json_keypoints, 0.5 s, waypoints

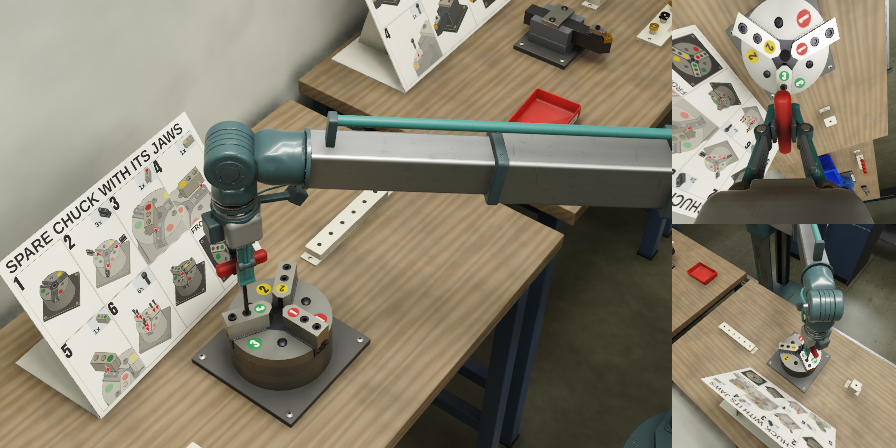R 647 -689 228, 0 0 -100, 43 90 0, 14. Base. Camera 1376 56 1390, -55 -43 -72, -61 79 -1
{"arm": {"points": [647.3, -689.7, 347.7, 639.8, -704.7, 227.7, 654.3, -674.2, 227.7]}, "base": [0.0, 0.0, 0.000]}

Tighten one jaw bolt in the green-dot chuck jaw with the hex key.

{"arm": {"points": [647.0, -689.2, 346.8, 637.2, -687.1, 226.8, 656.7, -691.4, 226.8]}}
